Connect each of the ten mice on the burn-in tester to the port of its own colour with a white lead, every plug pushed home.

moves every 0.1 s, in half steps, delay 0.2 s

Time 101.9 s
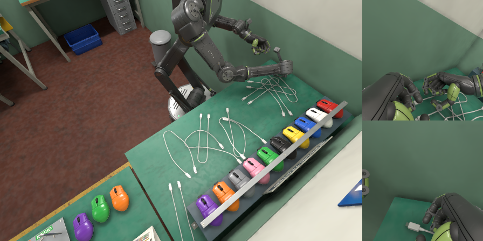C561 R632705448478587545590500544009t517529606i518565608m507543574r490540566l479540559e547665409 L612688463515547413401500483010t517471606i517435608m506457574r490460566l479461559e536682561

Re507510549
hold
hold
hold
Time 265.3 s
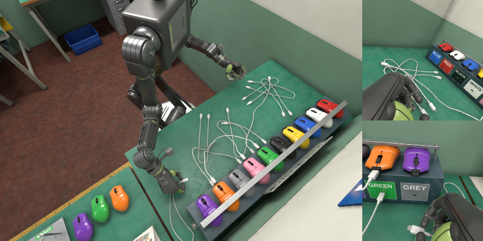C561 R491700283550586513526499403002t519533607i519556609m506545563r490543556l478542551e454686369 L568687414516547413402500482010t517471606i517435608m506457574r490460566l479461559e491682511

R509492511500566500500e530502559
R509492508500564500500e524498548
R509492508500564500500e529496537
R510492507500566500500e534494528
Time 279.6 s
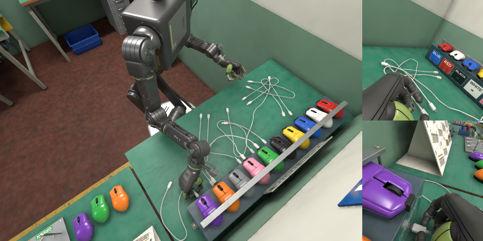C561 R505703271530588464419504441002t518534606i519558609m507545563r490543557l478542551e460683358 L568687414516547413402500482010t517471606i517435608m506457574r490460566l479461559e491683511

R518496486499512501500t505528480
R516496485499508499500
R514498488
R509498490
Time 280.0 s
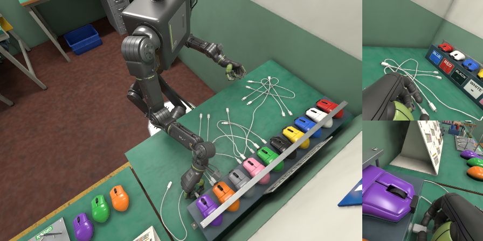C561 R506703270525588461413503450001t517536606i518559609m507545563r490543556l478542551e466681356 L568687414516547413402500482010t517471606i517435608m506457574r490460566l479461559e491683511

R507498493499496499500
hold
hold
hold
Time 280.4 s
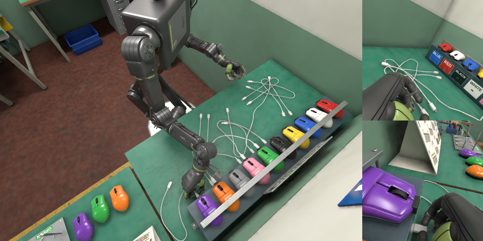C561 R506703270525588460413503452001t516536606i518559609m507545563r490543556l478542551e466681356 L568687415516547413402500482010t517471606i517435608m506457574r490460566l479461559e491683511

R503498497
R499498501t504521486i506476483
Rt501508496i502491495
R500498503t500499500i500501500
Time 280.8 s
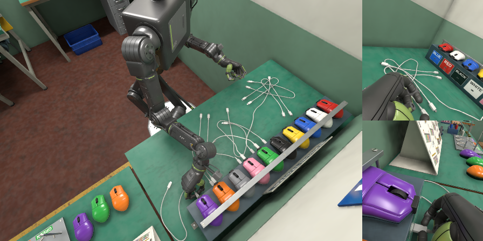C561 R506703270526588460413503451001t517536606i518559609m507545563r490543556l478542551e466682356 L568687414516547413402500482010t517471606i517435608m506457574r490460566l479461559e491683511

Rt500497501i500504500
Rt500494501i499506500
Rt500490501i499509498m500499505r500498503l500498504
Rt500494501i499505499m500499506r500499503l500499503
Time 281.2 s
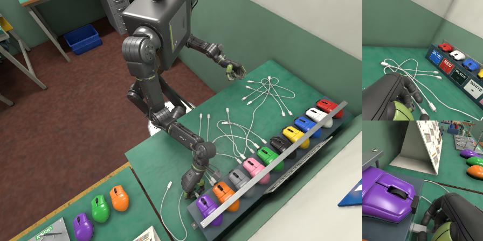C561 R506703270526588460413503450004t517534606i518561610m507545563r490543556l478542551e465682357 L568687414516547413402500482010t517471606i517435608m506457574r490460566l479461559e491683511

Rt501497500i500502499m500500506r500498507l501498506
R497498503m499500506r500499504
R492502512499492504500m499500506l500500503
R487506518497486506500r500500502l500500502
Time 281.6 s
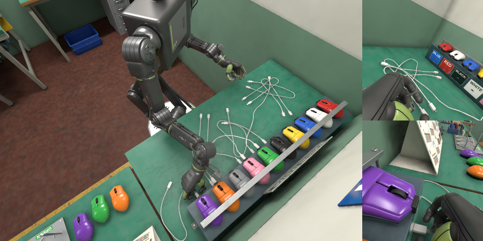C561 R506703270526588460413503450014t517527607i517567608m507544569r490541561l478540555e466682357 L568687414516547413402500482010t517471606i517435608m506457574r490460566l479461559e491683511

R491504513497490503500r500500502l500500502e469506507
R496500507499496501500r500500502l501499502
Rr500500502
hold
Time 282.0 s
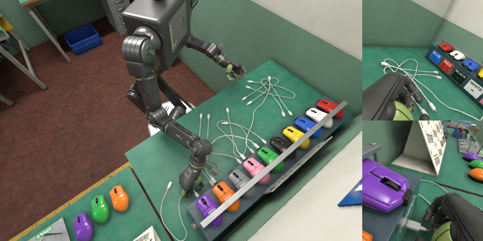C561 R504704273526588461417500445013t517527607i517567608m506544574r490541564l478539558e461683359 L568687414516547413402500482010t517471606i517435608m506457574r490460566l479461559e491683511

R500496500i500499499
R499488504t500503498i500496498
R493478510t500501500i500499500r500499501
R480468528t500506498i501495498m500500499r500500499l500500499
R469464547500498500500t501511496i502490496m501500497r500500497l500500498
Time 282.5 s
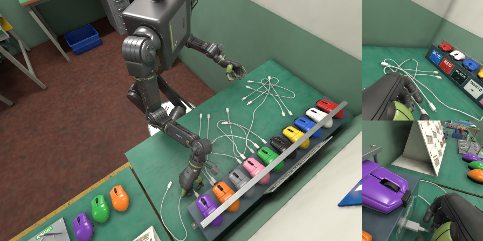C561 R504703273526588461417500444011t517528606i518565607m506544574r490541565l479539559e460683358 L568687414516547413402500482010t517471606i517435608m506457574r490460566l479461559e491683511

R465464566500490500500t500499500i500500501m500500501r500500501l500500501
R469468577500480500500t500497502i499503502r500500502l500500501
R488474583500462500500m500500502r500500502e422504545
R507480582500444500500t500498501e410494538
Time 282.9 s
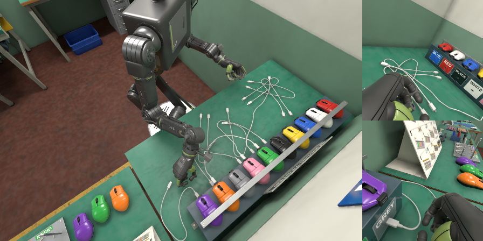C561 R498696284528588462420500440004t518533604i518561606m506544573r490540565l478539559e454685364 L568687414516547413402500482010t517471606i517435608m506457574r490460566l479461559e491683511

R520482577500434497500e410488529
R527486572500432497500e415482517
R528486571501434499500e420474506
R529486569501434499500e422466497
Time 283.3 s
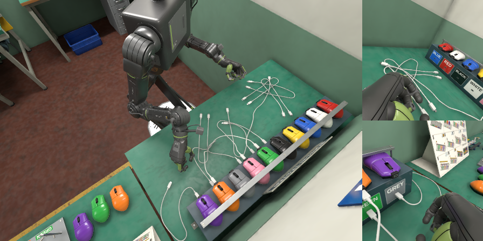C561 R500691303542588477452500412009t518530606i518565608m506544574r490540566l478539560e436684372 L568688414516547413402500482010t517471606i517435608m506457574r490460566l479461559e491682511

R529488569501432499500e424462486
R529490569501432499500e431460475
R529492569500432497500e437456465
R531496568500434497500e445452456
